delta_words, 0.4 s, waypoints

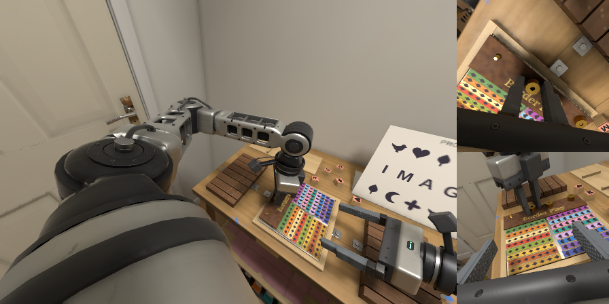R 251 348 174, -65 34 68, 72 0 69, 110. L 148 390 279, 0 100 0, 18 0 98, 26. Base. Head 57 38. Camera 434, 0 62 79, 100 0 0

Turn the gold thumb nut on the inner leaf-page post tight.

R right 0 L right 0 ccw 49 B500500500 E498500
